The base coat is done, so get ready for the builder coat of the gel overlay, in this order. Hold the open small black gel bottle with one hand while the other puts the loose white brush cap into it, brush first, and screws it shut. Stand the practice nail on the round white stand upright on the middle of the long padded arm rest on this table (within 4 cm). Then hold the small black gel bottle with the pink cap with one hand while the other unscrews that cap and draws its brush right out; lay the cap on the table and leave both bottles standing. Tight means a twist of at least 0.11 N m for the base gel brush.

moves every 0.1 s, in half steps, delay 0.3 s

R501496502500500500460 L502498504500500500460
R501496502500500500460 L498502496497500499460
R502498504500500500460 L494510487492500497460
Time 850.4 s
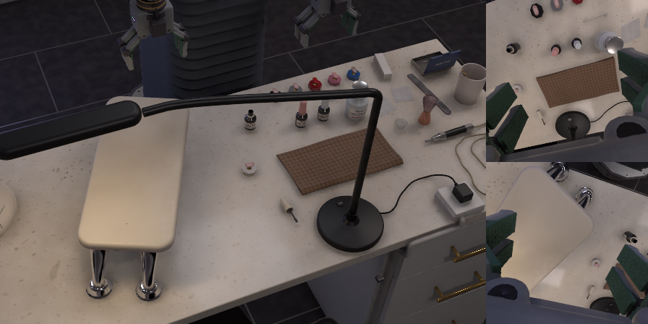C548 R458788584500600500592500540112e368744625 L557787607500600500592500540112e608743693

R500498504500500500460 L487526468486500493460
R499498503500500500465 L480544448478500490464
R501496502 L472560427470500488500
L466570414462500485500
L464576409458500482500e465526459
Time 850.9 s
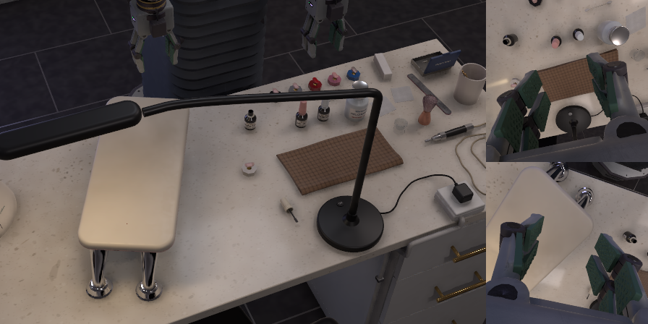C548 R458788584500600500592500540056e368744625 L556791602503600493592500540053e607744691

L463576407457500483500e460524457
L462576405457500483500
L464576404457500483500
L463578407457500483500
L463576407457500483500
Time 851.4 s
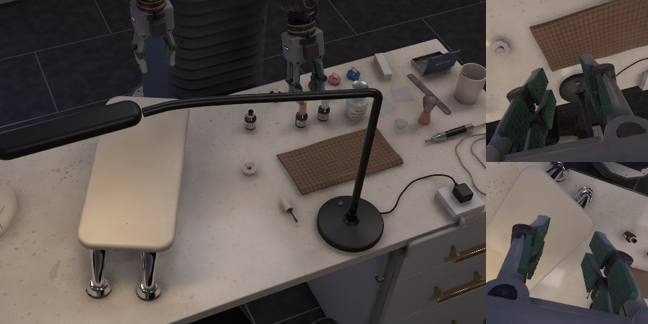C548 R459788584500600500592500540052e368744625 L547811579517591462591500540042e599749681

L464572409457500483500e420556451
L463570411457500483500e411558456
L467558425463502487500
L475544446473502489500
L487528467481502493500
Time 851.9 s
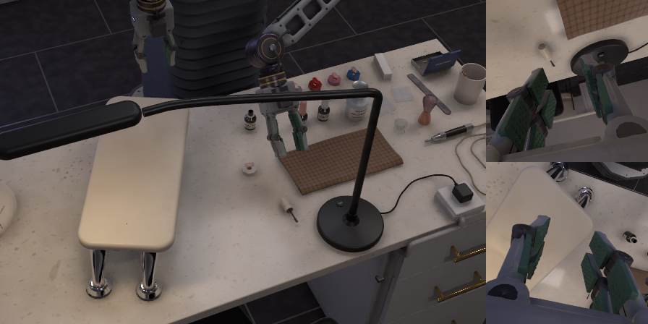C548 R459788584500600500592500540052e368744625 L538831553531568434591499542042e582761669

L493510486489500496500
L501500497
hold
hold
hold
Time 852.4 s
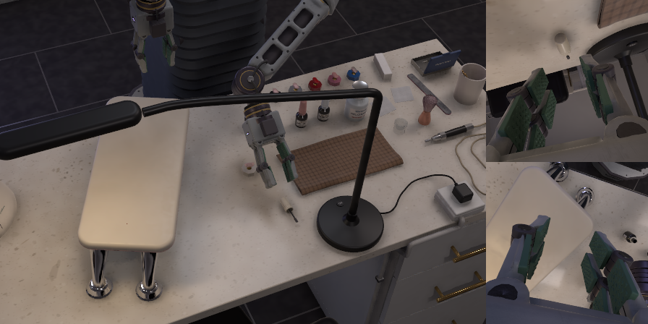C548 R459788584500600500592500540052e368744625 L533840542535553423591500541042e567772663

hold
hold
R500496504 L502494504
R501494506 L503492505
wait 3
L502502499500500500494
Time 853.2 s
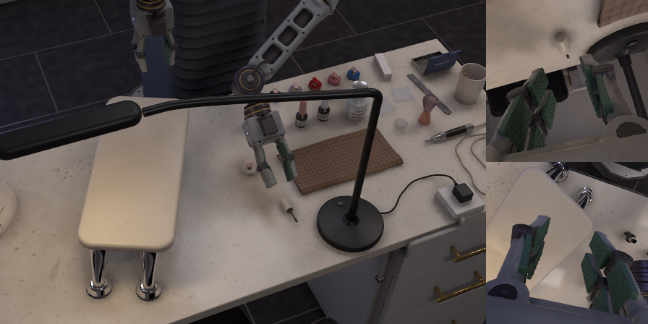C548 R458787585500600500592500540052e368744625 L533840543535553423591500541042e567772663

L506508495
L512516488498502501500
L514524482
L516532482500502500500
L514532482500502500500
L510526489
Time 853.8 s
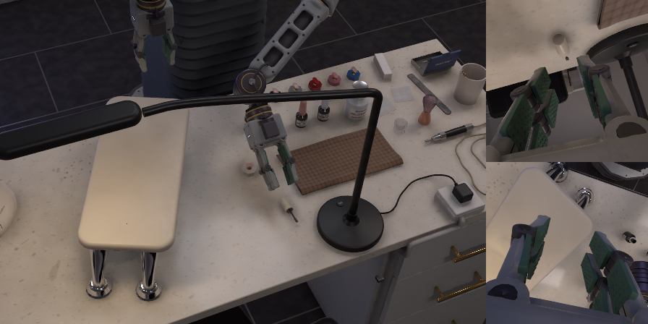C548 R458787585500600500592500540052e368744625 L534842541535553423591500541036e566773663

L504518494498502501464
L504510498
R502496504 L503504501
hold
hold
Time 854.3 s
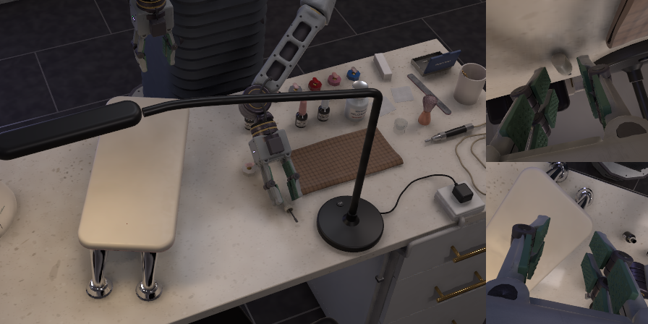C548 R458787585500600500592500540052e368744625 L537850536534553422592500540035e561779663

hold
R510500511504506503500 L500490504
R520506524511516504500 L500480504e498488496
R540516543521532508500 L502462504503498501500e502476495
R555524560533546509500 L502450508505496502500
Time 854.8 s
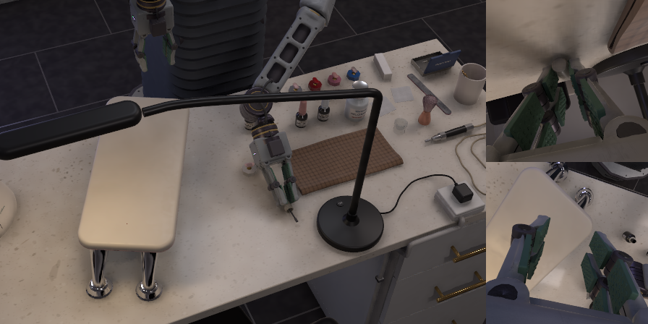C548 R459787585500600500592500540052e368744625 L538851536533553422592500539016e561780663

R570532573543558506500 L500442520514492507500
R578536581547566502500 L498446534526486514500
R575538575545566497500e525518484 L492456550541478521500
R569538567542566491500 L489468562550472527500e484476490
R565540558542568485500 L484476574557468537500e481484493
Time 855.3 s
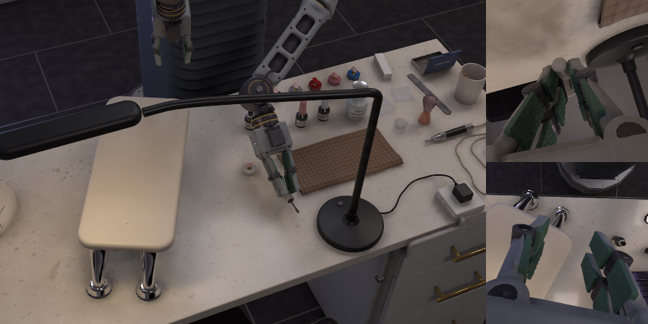C548 R470793596498597523600500509052e377744619 L537842538534557425591500542016e565773663

R562542553542572481500 L483472581561464545500e476492491
R559548545537572476500 L483476585560464549500e479502492
R551548534529570473500 L483478581554466550500e484508494
R544548524525568473500 L485478576548468550500e495512498
R535546513520564471500 L485478571543468550500e504514503
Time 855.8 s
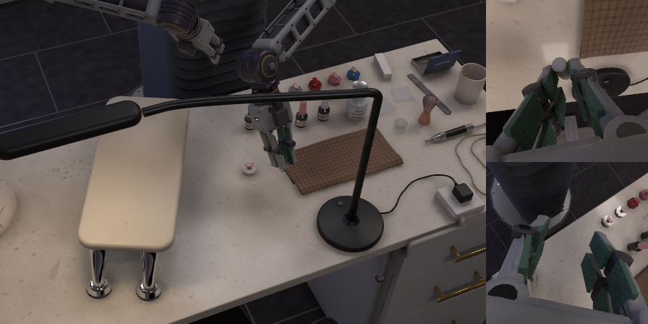C548 R487804613529581551587501450052e377751618 L534833553527590465577501563016e565767662

R529546504516562473500 L488480568539470550500
R521546497510558475500 L487480561533474546500
R515546491506556475500 L489482556527476545500
R510548484502556477500 L488482554525476544500
R506546480501554479500 L490486544520480537500
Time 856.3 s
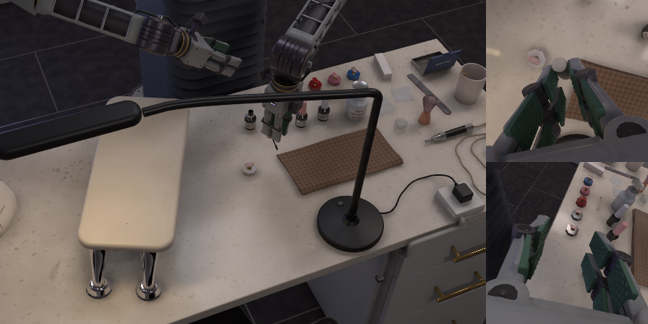C548 R499817618572559537545501411052e364761627 L530828571488599507556501583016e569770663

R502546475498552481500 L492490535515486528500
R498544472496548482500 L495492527511490524500
R495542471497546484500e510522493 L496492520508492518500
R494540474496544486500e514530491 L500494513505494511500
R494530478496534491500e514526491
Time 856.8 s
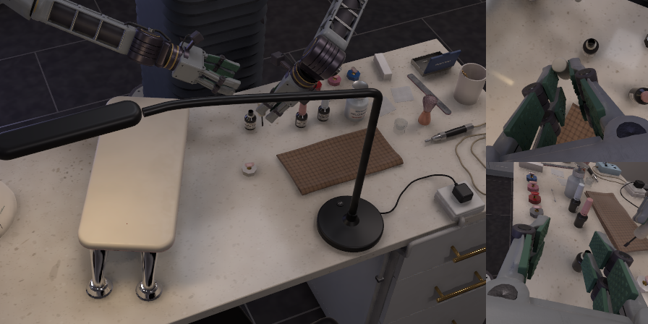C548 R501830613591542500499501400052e358766633 L527824583454587519540501592016e578778669

R497514488496518495500 L500496504
R500502496496508497500
hold
R501496502
hold
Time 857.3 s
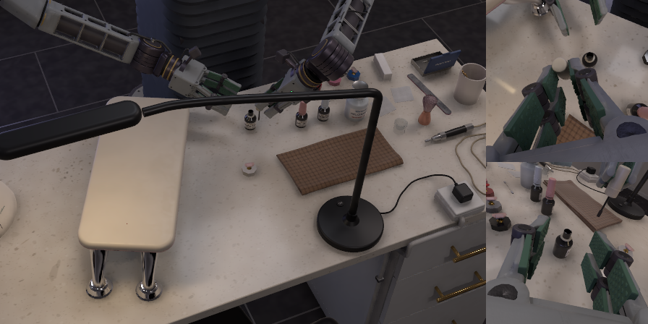C548 R501838607590532470469500405052e361772632 L526823585446581520536500593016e581781672

hold
R507502501 L499498512
R514510498 L495498522
R526522494 L491500537e526506517
R533530491501500502496 L488500550500500500500
R542536491 L487504552
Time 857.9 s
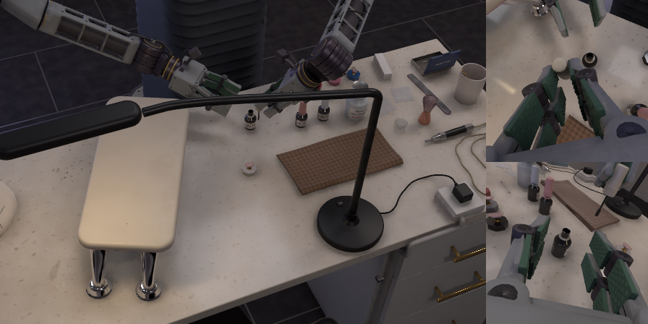C548 R501839606590531469467500405052e361773631 L526824586446581520536500593016e581781672

R545536488 L487508548
R540530490 L489512534
R532520492 L495510518
R522508494 L497506508
R512502497 L500502504
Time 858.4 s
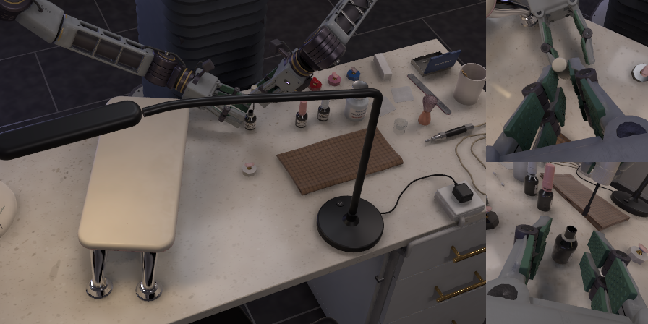C548 R510847603590532469468500405048e372778624 L523825597446582520535500594016e590785679

R504498500
hold
hold
R501498502500500500460
R501498502500500500460
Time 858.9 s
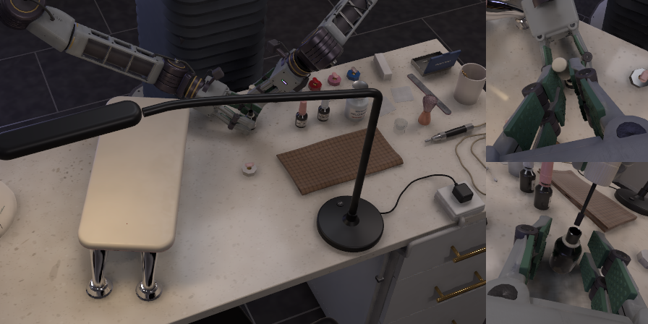C548 R515851602590532469468500405048e377781622 L522827599446582520535500593016e590787680

R501498502500500500460
R501496502500500500462
hold
hold
hold
hold
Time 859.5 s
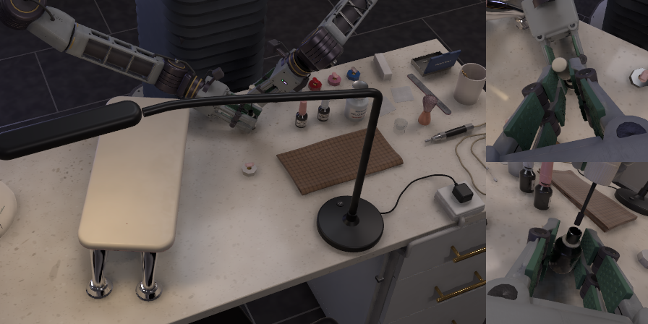C548 R515851602590532469468500405030e377781622 L522827599446582520535500593016e590787680

L501498502
L501502502
L503508501499500498500
L503516501
L501524502
L501532502
L501544502
L500554504
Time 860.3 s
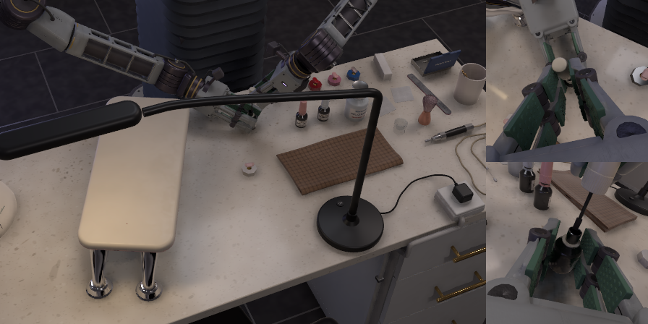C548 R515851602590532469468500405029e377781622 L522829598446582520536500593016e590787680

L500558504
L501560506
R502496504500500500500
L497506504
R498496505
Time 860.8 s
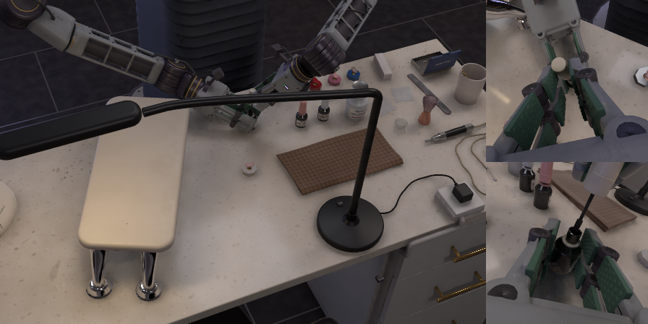C548 R515851602590532469467500405029e377782622 L522830598443579521536501593016e589788680

hold
hold
L501498502
hold
L501498502
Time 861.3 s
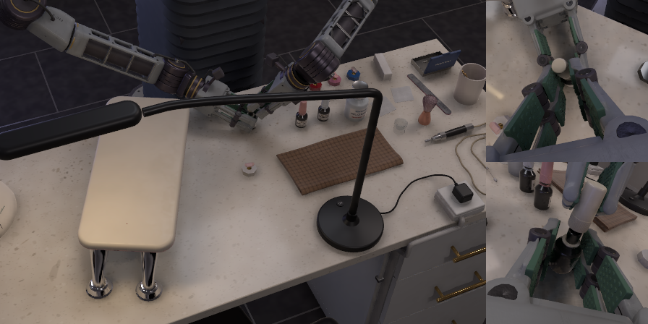C548 R515851602590532469467500405029e377781622 L522838598447582520535500594016e589790681

L501498502
hold
hold
hold
hold
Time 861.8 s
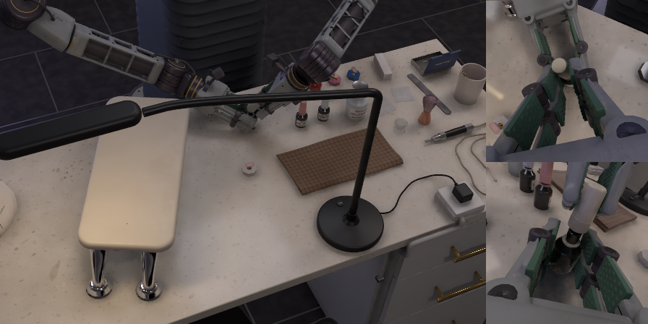C548 R515851602590532469467500405029e377781622 L522838598447582520536500593016e589791681

hold
L500500504
L500502504
L502506504
L501508502
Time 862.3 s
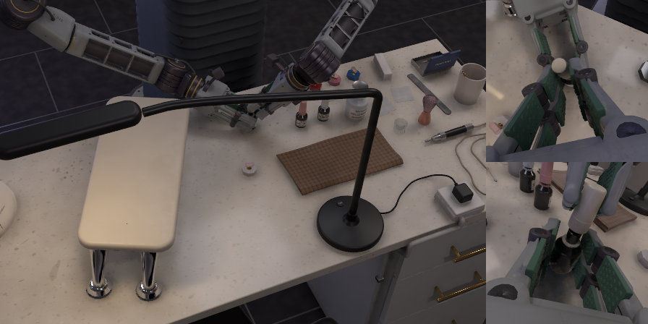C548 R515851602590532469467500405029e377781622 L522838598447582520536500593016e589791681

L501508502
L501508502500500500511
L502510504
hold
hold
